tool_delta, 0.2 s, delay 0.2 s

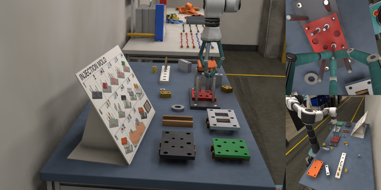R 279 408 1435, 1 100 0, 57 -1 -82, 3, tips 0 -9 199, 7 4 199, -6 3 199. Base. Camera 532, 0 33 94, 100 -1 0

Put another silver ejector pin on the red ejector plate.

R499501503500500500497t500508497i490494496m511494495 B500500500
